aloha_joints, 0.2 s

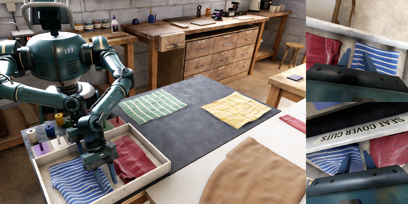R joints 90 -4 -99 68 -104 68 -125, 544 111 29, 34 13 -93, -36 93 0, 38. L joints 86 15 -95 49 66 -68 -118, 702 170 28, 44 17 -88, 36 -93 0, 38. Torso joints 292. Base. Camera 1248 169 651, -83 23 -50, 26 97 2
[1.508, 0.256, -1.657, 0.862, 1.156, -1.194, -2.060, 0.35, 1.577, -0.063, -1.733, 1.182, -1.807, 1.194, -2.189, 0.35, 0.292, 0.000, 0.000, 0.000]

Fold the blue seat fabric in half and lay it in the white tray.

[1.506, 0.254, -1.656, 0.855, 1.156, -1.191, -2.064, 0.35, 1.575, -0.064, -1.734, 1.180, -1.809, 1.193, -2.189, 0.35, 0.292, 0.000, 0.000, 0.000]
